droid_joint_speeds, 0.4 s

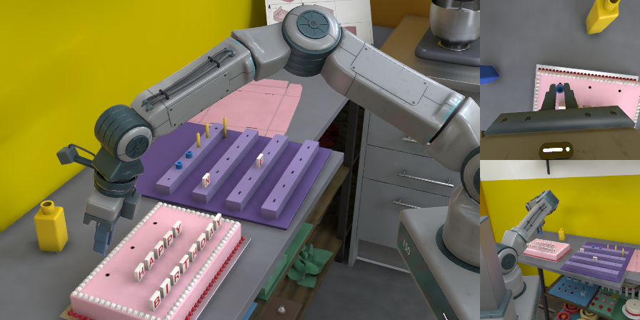R joints -141 -63 -115 80 -71 64 53, 718 -69 122, 24 -9 -97, -32 -95 1, 15. Torso joints 463. Base. Camera 599 847 804, -11 -86 -50, -99 13 0

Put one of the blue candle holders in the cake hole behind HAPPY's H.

[-0.01, -0.01, -0.01, -0.01, -0.01, 0.00, 0.00, 0.91, 0.000, 0.000, 0.000, 0.000]
